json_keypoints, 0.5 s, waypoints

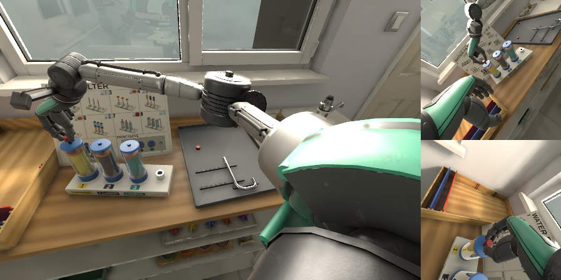R 650 -66 204, 0 0 -100, 87 50 1, 12, tips 16 33 125, 23 59 125, 6 60 125, -10 43 56, -22 42 51. L 496 155 261, -1 -1 -100, -58 81 0, 50, tips 15 -14 124, 21 -79 125, 4 -79 125, -12 -80 122, -27 -82 109. Base. Head -45 37. Camera 94 -62 540, 52 -57 -64, -71 -70 5
{"right": {"points": [649.6, -65.8, 323.7, 636.2, -73.5, 203.6, 664.1, -57.5, 203.7], "thumb": [15.6, 32.6, 124.6], "index": [23.2, 59.2, 125.3], "middle": [5.9, 60.5, 125.2], "ring": [-10.1, 42.7, 56.1], "little": [-21.9, 42.1, 51.2]}, "left": {"points": [497.6, 155.2, 381.2, 476.0, 183.0, 261.2, 516.6, 126.1, 261.1], "thumb": [15.0, -14.4, 124.3], "index": [21.0, -79.2, 125.2], "middle": [4.0, -79.3, 125.4], "ring": [-12.4, -80.3, 121.6], "little": [-27.2, -81.7, 109.4]}, "base": [0.0, 0.0, 0.000], "head": [-0.792, 0.643]}

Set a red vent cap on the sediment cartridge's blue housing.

{"right": {"points": [649.8, -65.6, 311.7, 641.4, -70.4, 191.6, 658.9, -60.6, 191.7], "thumb": [17.1, 45.2, 121.1], "index": [22.0, 52.4, 123.1], "middle": [6.4, 54.7, 123.2], "ring": [-10.6, 42.2, 56.5], "little": [-21.6, 42.1, 51.2]}, "left": {"points": [498.1, 154.8, 381.5, 476.4, 182.8, 261.6, 517.2, 125.6, 261.4], "thumb": [15.2, -14.1, 124.3], "index": [21.0, -79.1, 125.2], "middle": [4.1, -79.8, 125.1], "ring": [-12.5, -80.4, 121.6], "little": [-27.5, -82.2, 109.2]}, "base": [0.3, -0.1, -0.001]}
